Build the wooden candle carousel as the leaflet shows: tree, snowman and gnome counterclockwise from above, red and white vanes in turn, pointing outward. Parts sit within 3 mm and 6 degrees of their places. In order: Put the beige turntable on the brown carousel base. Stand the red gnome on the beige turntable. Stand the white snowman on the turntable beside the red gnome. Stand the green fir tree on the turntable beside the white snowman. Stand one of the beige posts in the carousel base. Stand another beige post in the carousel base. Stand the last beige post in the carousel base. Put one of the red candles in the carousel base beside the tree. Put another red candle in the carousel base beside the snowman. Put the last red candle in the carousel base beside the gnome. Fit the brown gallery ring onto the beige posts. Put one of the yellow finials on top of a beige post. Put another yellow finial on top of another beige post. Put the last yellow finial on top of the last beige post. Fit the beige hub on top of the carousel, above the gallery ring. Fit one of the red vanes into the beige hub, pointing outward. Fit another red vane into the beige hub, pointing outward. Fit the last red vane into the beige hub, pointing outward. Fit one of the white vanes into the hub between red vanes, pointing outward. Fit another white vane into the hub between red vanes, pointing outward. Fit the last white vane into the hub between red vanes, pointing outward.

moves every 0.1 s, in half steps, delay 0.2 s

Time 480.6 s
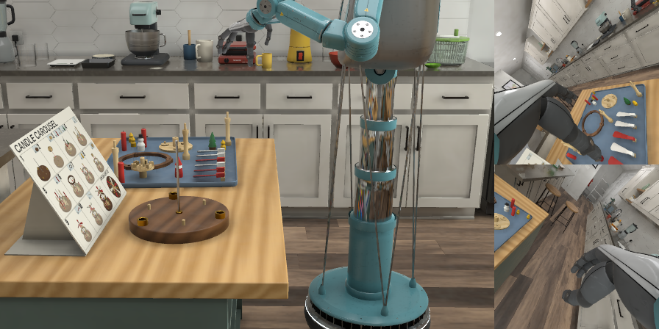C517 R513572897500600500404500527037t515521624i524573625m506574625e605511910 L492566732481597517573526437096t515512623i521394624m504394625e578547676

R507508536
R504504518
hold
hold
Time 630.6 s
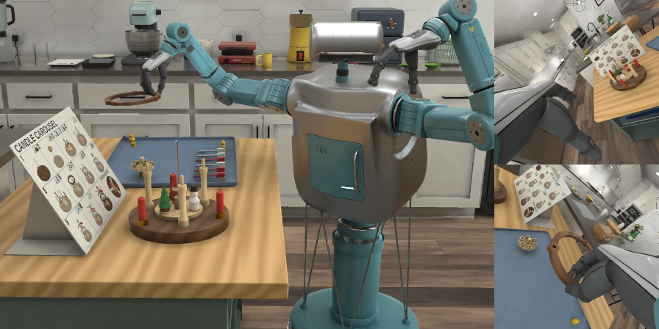C517 R420594773501600499417500443011t516533624i525558625m508559625e478602807 L585565603476597490589526539096t515512623i521394624m504394625e643590601

R448430404499474502500
R442456390499472502500
R440478382501470503500
R445492377500470504500
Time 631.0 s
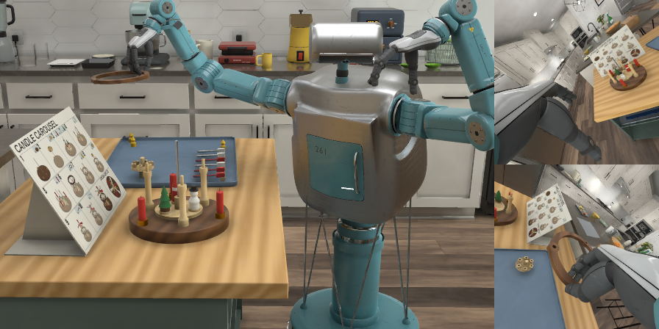C517 R410579754500600498430499429011t516533624i525558625m508559625e463588787 L585565603476597490589526539096t515512623i521394624m504394625e643590600

R458496374498468503500
R477498370496468503500e481468419
R499498367498468503500e488476427
R519496368498466503500e494484433
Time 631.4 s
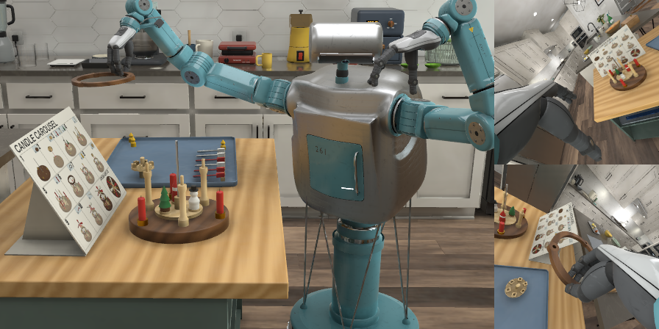C517 R402577730500600498446498416011t516533624i525558625m508559625e458582772 L585565603476597490589526539096t515512623i521394624m504394625e643590600

R539496373496466503500
R556496380496466503500
R570496388497466501500
R578496393496466500500
